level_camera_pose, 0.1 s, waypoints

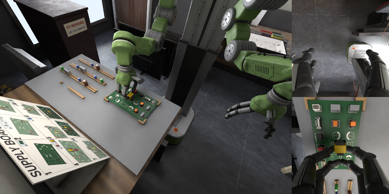R -64 499 445, 0 100 -1, -53 -1 -85, 24, tips 19 -20 146, 18 20 146, -18 5 141, -18 -5 141. L 438 461 274, 0 100 0, -82 0 57, 126, tips 18 74 147, 18 -74 147, -18 -74 147, -18 74 147. Base. Camera 579, 4 76 65, 100 -5 0
R484625361500600499447499415024t500500500i500500500m500500500r500500500 L610615318500600500418500557126t500500500i500500500m500500500r500500500 B500500500

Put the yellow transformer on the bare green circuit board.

R483628366500600500443500418009t500523490i500469485m500485492r500515492 B500501500
